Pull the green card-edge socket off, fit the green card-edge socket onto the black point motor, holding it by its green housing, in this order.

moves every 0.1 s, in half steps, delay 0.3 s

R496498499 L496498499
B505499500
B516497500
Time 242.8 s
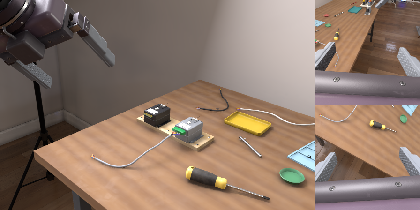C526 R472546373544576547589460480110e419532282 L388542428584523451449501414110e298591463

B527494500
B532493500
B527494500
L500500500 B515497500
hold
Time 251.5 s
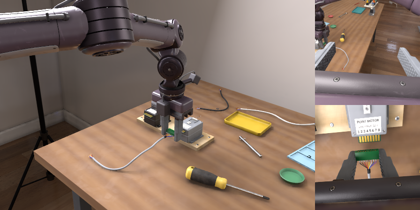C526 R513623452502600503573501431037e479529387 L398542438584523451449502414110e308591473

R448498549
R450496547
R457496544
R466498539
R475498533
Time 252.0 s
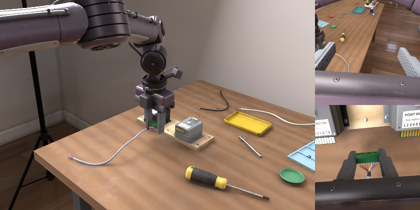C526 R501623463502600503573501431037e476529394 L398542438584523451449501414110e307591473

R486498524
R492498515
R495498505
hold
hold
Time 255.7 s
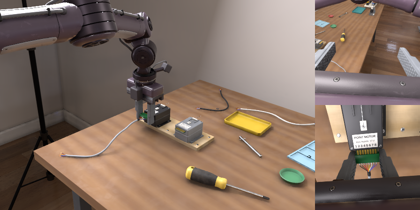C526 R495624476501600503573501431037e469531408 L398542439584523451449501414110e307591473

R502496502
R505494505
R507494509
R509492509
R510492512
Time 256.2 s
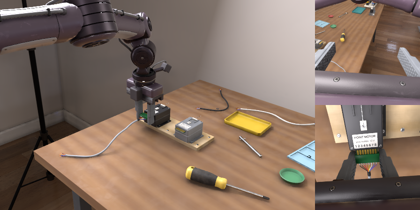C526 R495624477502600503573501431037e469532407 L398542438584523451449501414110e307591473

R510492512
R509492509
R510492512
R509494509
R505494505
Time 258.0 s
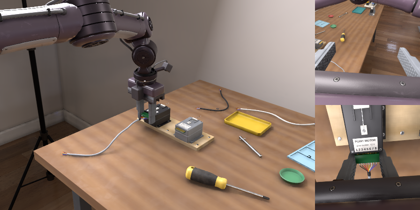C526 R496624477502600504572501431037e469532408 L398542439584523451449501414110e307591473

R499496496500500500503
R495486493
R489470490500500498511
R483442481
R478420474500500500511
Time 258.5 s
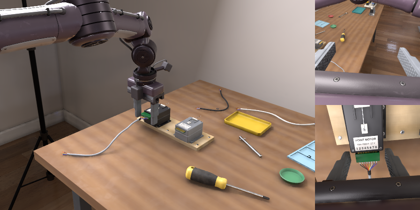C526 R495623477502600504573501431059e469531408 L398542438584523451449501414110e307591473

R476410474e507438469
R476416474500500500504e500434474
R481436479e497452483
R488460486e493468493
R493480495e493484503
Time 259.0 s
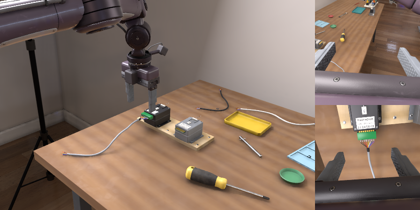C526 R491604472503600504573501431085e473517397 L398542438584523451449501414110e307591473

Re495496507
hold
hold
hold
hold
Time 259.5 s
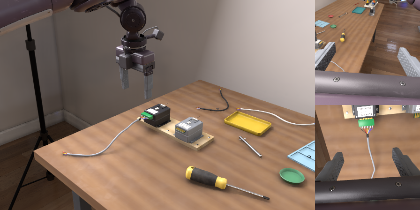C526 R489597470503600504572501431085e472512395 L398542439584523451449501414110e307591473

hold
hold
hold
hold
hold
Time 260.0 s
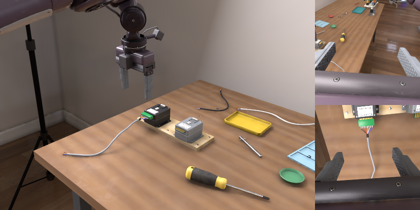C526 R489597470503600504573501431085e472512395 L398542438584523451449501414110e307591473

hold
hold
hold
hold
hold
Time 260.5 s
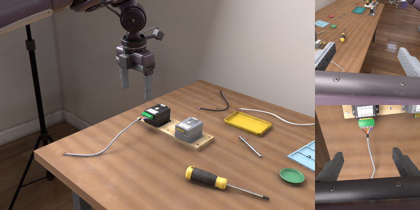C526 R489597470503600504573501431085e472512395 L398542439584523451449501414110e307591473

done
